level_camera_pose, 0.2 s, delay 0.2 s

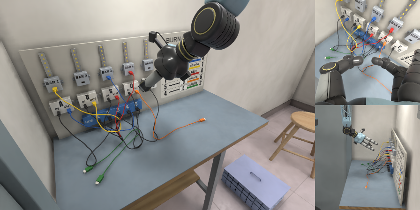R -42 220 527, -62 65 44, 47 -15 87, 20, tips 0 -23 158, 30 125 157, 0 21 160, -30 124 158. Camera 505, -2 51 86, 100 3 0
R490555382438565544547485587020t500500500i500500500m500500500r500500500

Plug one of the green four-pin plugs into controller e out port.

R475569363424564510500485599020
